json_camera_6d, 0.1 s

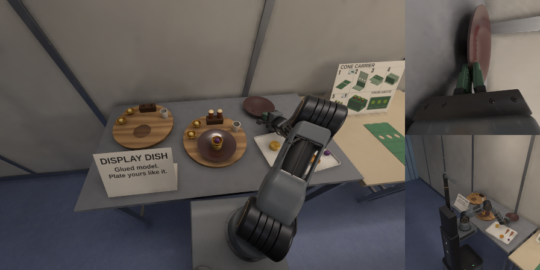R 366 -113 875, -22 -46 86, -9 -87 -49, 7. Base. Head -4 52. Camera 650, 0 -62 -79
{"arm": {"position": [0.366, -0.113, 0.875], "rotation": [-0.971, 0.187, -0.149, -0.092, -0.867, -0.490], "gripper": 0.007}, "base": [0.000, 0.000, 0.000], "head": [-0.077, 0.906]}

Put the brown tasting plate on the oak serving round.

{"arm": {"position": [0.366, -0.111, 0.876], "rotation": [-0.971, 0.185, -0.150, -0.093, -0.873, -0.478], "gripper": 0.000}, "base": [0.000, 0.000, 0.000], "head": [-0.078, 0.906]}
